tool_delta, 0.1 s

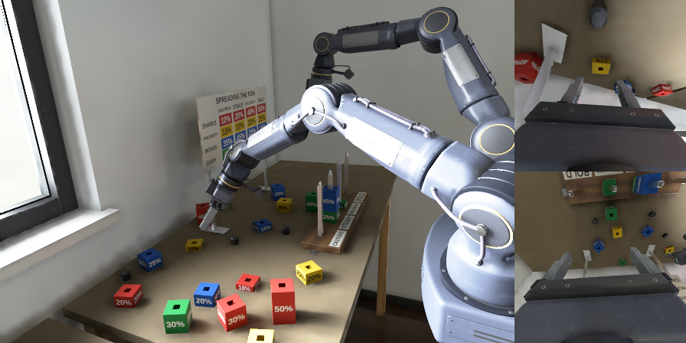R 187 169 1185, -15 98 8, -43 0 -90, 110. L -170 409 921, -56 83 0, -2 -1 -100, 63. Base. Camera 493, -2 29 96, 100 6 0

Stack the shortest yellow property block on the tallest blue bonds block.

R500500500 L493502508500499499500
